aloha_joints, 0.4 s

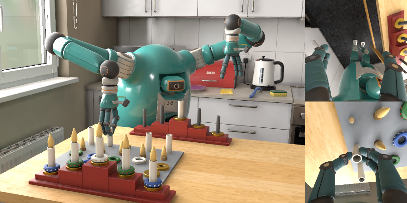R joints 82 117 -83 123 -77 73 -95, 299 -460 71, -1 0 -100, 47 -88 0, 14, tips 0 -16 145, 12 15 146, -12 14 147. L joints 111 69 -62 117 -62 101 -1, 350 155 251, 1 0 -100, 19 -98 0, 126, tips 0 75 145, 12 -74 147, -12 -74 147. Torso joints 476. Base. Camera 1485 -1167 467, -78 60 -20, 61 79 1
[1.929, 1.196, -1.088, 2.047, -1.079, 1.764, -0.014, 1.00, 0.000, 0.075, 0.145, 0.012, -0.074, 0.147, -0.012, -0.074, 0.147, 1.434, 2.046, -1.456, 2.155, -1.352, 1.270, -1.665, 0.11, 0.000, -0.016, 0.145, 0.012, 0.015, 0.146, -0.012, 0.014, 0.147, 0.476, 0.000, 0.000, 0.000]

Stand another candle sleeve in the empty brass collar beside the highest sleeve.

[1.933, 1.198, -1.085, 2.048, -1.077, 1.766, -0.012, 1.00, 0.000, 0.075, 0.145, 0.012, -0.074, 0.147, -0.012, -0.074, 0.147, 1.620, 2.054, -1.419, 2.142, -1.258, 1.464, -1.636, 0.00, 0.000, -0.011, 0.143, 0.012, 0.012, 0.145, -0.012, 0.010, 0.145, 0.475, 0.000, 0.000, 0.000]
